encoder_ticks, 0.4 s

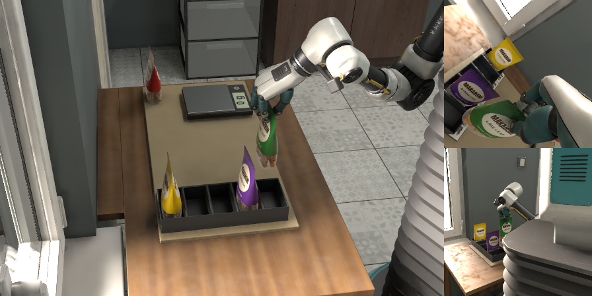R joints 7 12 122 -13 -96 13, 415 -349 236, -9 -24 -97, 94 -35 0, 0, tips 15 38 125, 22 52 126, 4 52 124, -13 50 122, -28 49 110. Torso joints 339. Base. Camera 1167 506 991, -47 -65 -60, -82 58 2
2125,2185,3433,1898,961,2195,0,15,38,125,22,52,126,4,52,124,-13,50,122,-28,49,110,339,0,0,2048

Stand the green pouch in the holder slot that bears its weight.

2122,2189,3436,1902,961,2198,0,16,53,119,20,41,121,4,51,124,-12,49,121,-28,49,110,339,23,47,2047
